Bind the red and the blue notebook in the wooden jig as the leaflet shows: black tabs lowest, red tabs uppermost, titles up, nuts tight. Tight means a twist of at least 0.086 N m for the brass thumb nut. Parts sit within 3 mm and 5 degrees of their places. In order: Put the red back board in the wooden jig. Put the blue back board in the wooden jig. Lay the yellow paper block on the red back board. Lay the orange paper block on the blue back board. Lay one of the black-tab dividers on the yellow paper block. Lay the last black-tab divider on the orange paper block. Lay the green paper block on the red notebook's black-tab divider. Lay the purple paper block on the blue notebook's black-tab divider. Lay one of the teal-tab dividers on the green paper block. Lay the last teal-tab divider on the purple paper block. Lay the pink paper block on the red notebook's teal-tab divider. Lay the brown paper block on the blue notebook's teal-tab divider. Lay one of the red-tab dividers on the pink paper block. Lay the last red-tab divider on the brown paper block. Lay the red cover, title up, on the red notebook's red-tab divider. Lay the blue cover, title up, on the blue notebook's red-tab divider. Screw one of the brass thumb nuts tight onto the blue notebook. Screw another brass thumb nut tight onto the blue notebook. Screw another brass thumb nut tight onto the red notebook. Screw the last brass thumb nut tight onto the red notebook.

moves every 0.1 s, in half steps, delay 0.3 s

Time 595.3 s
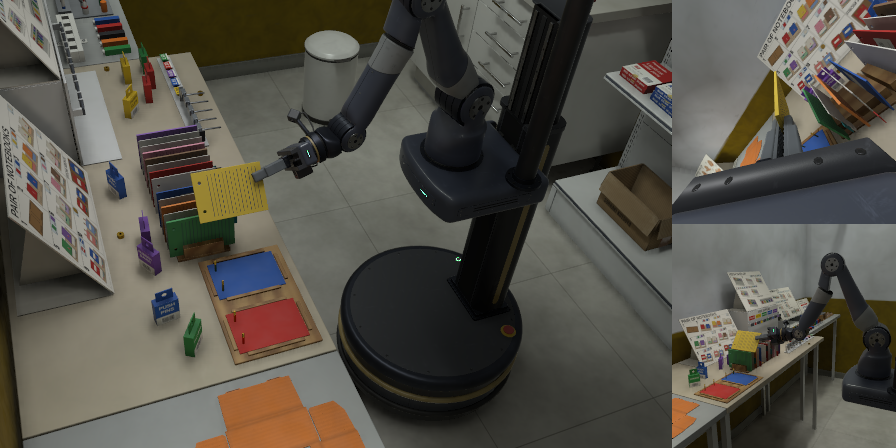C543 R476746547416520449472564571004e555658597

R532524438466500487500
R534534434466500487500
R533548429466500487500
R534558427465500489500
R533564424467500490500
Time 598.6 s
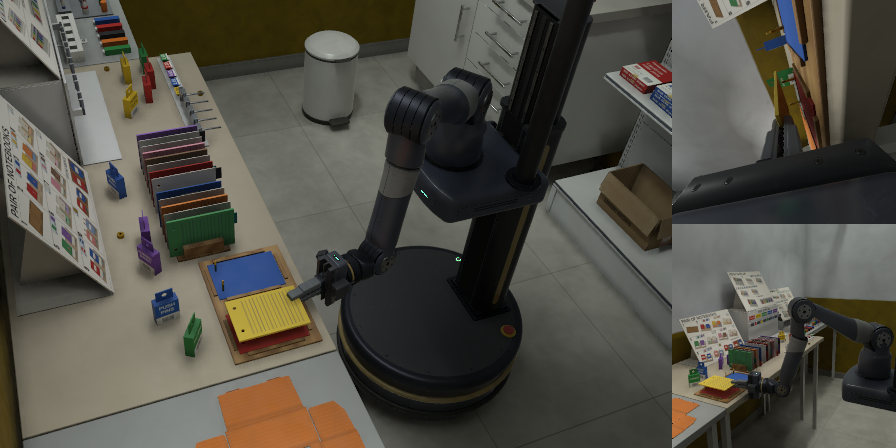C543 R498784497420500440500600499004e555701550

R499504502506500482500
R501504503505500487500
R501500503502500492500
hold
R501496503500500500500
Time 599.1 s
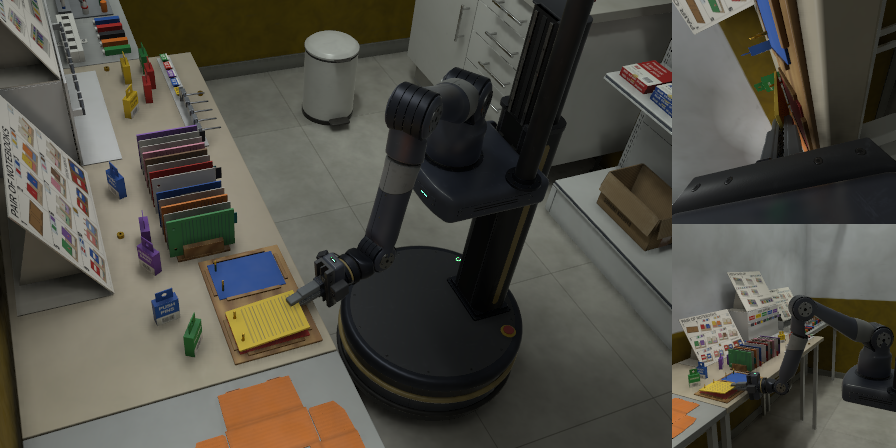C543 R498787496421511440512599504004e555699550

hold
hold
hold
R499498502500500500510
hold
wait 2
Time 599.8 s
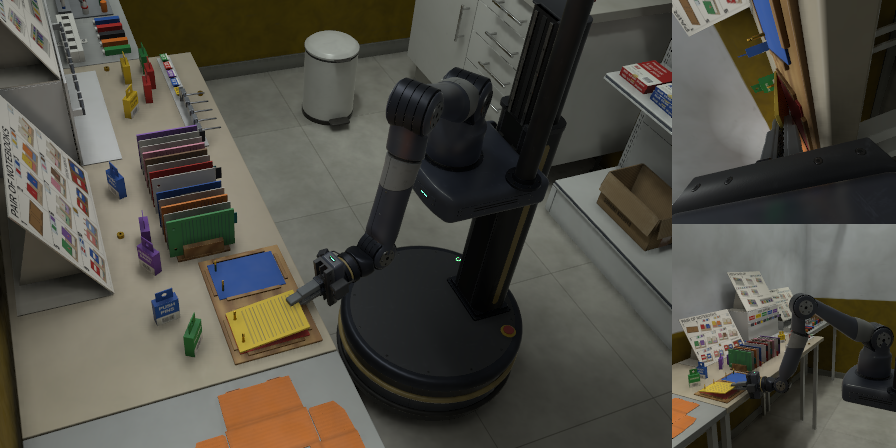C543 R498787496421514440514599505004e556697551

hold
hold
R509498505
R523498512
R535498516
